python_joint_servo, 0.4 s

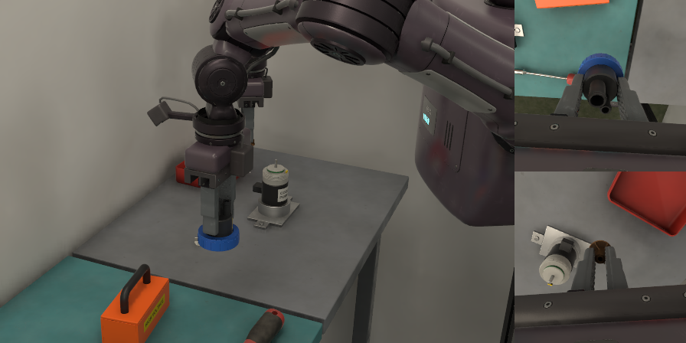R joints 3 117 -14 121 -67 18 121, 350 -427 133, -1 1 -100, 0 -100 -1, 12. L joints 120 11 -111 100 -70 27 147, 440 -5 175, 0 0 -100, -52 -86 0, 38. Torso joints 745. Base. Camera 516 926 668, -13 -90 -41, -99 12 3
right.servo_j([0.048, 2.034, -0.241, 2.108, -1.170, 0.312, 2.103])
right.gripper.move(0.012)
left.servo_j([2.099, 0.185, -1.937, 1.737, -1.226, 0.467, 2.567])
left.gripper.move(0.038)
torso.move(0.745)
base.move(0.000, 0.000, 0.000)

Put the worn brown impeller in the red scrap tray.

right.servo_j([-0.299, 2.003, -0.099, 1.758, -1.077, 0.332, 1.888])
right.gripper.move(0.000)
left.servo_j([2.097, 0.187, -1.938, 1.739, -1.224, 0.464, 2.567])
left.gripper.move(0.029)
torso.move(0.746)
